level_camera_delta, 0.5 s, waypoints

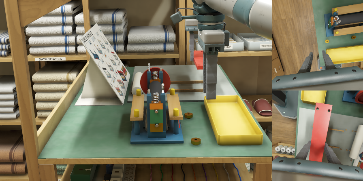R 258 369 1563, -1 100 0, -100 -1 4, 58. L 181 313 941, 1 100 0, 3 0 100, 42. Base. Camera 504, -1 31 95, 100 4 0

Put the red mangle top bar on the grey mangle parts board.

R502597501500500500490 L500500500500500500500 B500500500
